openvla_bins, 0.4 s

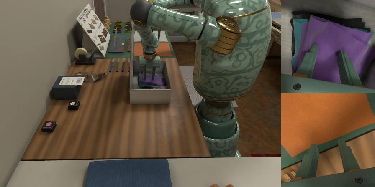R 100 -373 1480, 0 82 58, 98 12 -18, 35. L 49 -92 1223, 0 83 56, 100 -1 0, 36. Base. Camera 648, 0 -82 -57

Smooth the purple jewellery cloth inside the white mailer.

128 128 128 128 128 128 81 131 121 122 128 128 128 83 128 128 128
